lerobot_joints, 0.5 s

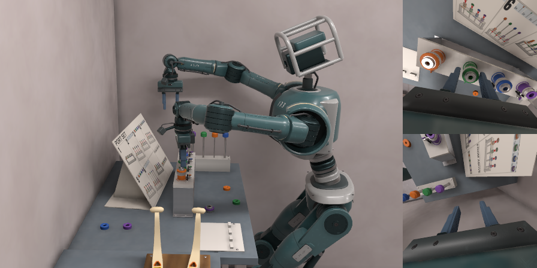R joints 110 23 -105 44 -71 99 -77, 607 -243 1048, -2 0 -100, 99 14 -1, 45. L joints 104 30 -105 93 -78 81 77, 483 113 921, 0 -1 -100, 28 -96 1, 43. Torso joints 332. Base. Camera 189 1678 1525, 14 -95 -29, -99 -15 2
{"right_j1.pos": 110.5, "right_j2.pos": 22.6, "right_j3.pos": -105.4, "right_j4.pos": 44.4, "right_j5.pos": -71.1, "right_j6.pos": 99.2, "right_j7.pos": -77.3, "right_grip.pos": 41, "left_j1.pos": 104.1, "left_j2.pos": 29.5, "left_j3.pos": -105.2, "left_j4.pos": 92.9, "left_j5.pos": -77.7, "left_j6.pos": 81.1, "left_j7.pos": 77.1, "left_grip.pos": 39, "t1.pos": 332.4, "forward.pos": 0.0, "left.pos": 0.0, "turn_left.pos": 0.0}

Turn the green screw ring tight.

{"right_j1.pos": 110.5, "right_j2.pos": 22.6, "right_j3.pos": -105.4, "right_j4.pos": 44.3, "right_j5.pos": -71.1, "right_j6.pos": 99.3, "right_j7.pos": -77.3, "right_grip.pos": 41, "left_j1.pos": 105.6, "left_j2.pos": 29.3, "left_j3.pos": -107.1, "left_j4.pos": 93.4, "left_j5.pos": -76.9, "left_j6.pos": 79.7, "left_j7.pos": 117.4, "left_grip.pos": 22, "t1.pos": 332.3, "forward.pos": 0.1, "left.pos": 0.0, "turn_left.pos": 0.0}
